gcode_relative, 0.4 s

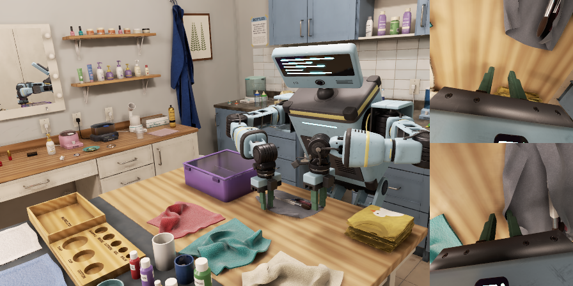R 528 15 27, -1 0 -100, -99 14 1, 24. L 491 216 83, 1 0 -100, -100 3 -1, 31. Base. Camera 1397 818 619, -60 -75 -27, -77 64 -7

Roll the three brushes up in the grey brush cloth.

T1 G91 G1 X7.1 Y-0.2 Z-3.7
